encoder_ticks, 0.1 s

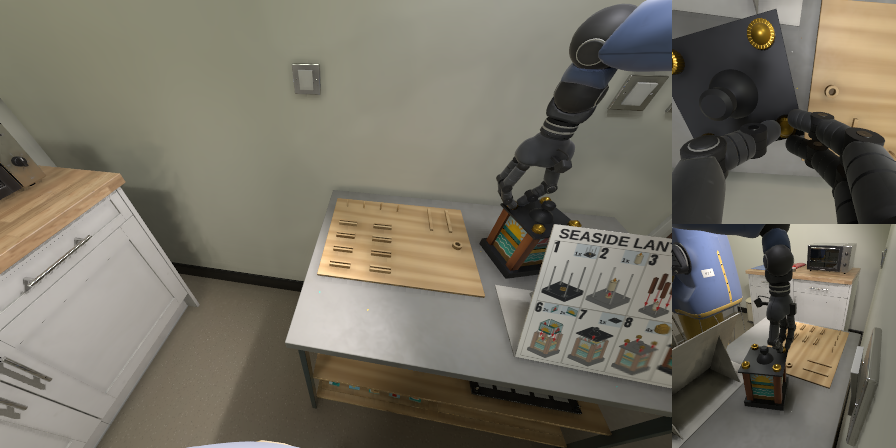R joints 120 37 -118 97 -78 21 48, 810 -256 191, 1 0 -100, -16 99 0, 5, tips 0 -15 175, 15 13 177, -15 13 177. Torso joints 590. Base. Camera 135 20 612, 70 24 -68, 32 -95 -1
3410,2464,707,3150,1162,2292,2591,5,0,-15,175,15,13,177,-15,13,177,590,0,0,2048

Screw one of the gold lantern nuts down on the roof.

3390,2469,737,3147,1139,2278,2866,2,0,-13,175,15,13,177,-15,13,177,589,0,0,2048
